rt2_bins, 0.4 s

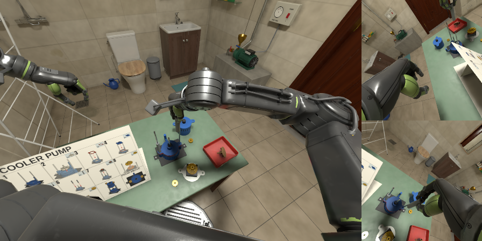R 388 89 319, 4 3 -100, 83 56 4, 6, tips 14 33 124, 25 55 126, 7 54 125, -10 43 56, -22 42 51. L 384 481 338, 0 0 -100, -72 70 -1, 17, tips 15 -24 124, 15 -70 125, 7 -43 74, -10 -41 67, -21 -39 60. Base. Head 11 50. Camera 97 18 659, 63 12 -77, 19 -98 0

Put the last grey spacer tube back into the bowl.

0 158 127 139 130 127 132 255 128 128 128 128 128 128 128 128 128 128 128 128 128 128 128 128 128 128 128 128 128 209 128 128 128 128 128 128 128 128 128 128 128 128 128 128 128 128 128 128 128 128
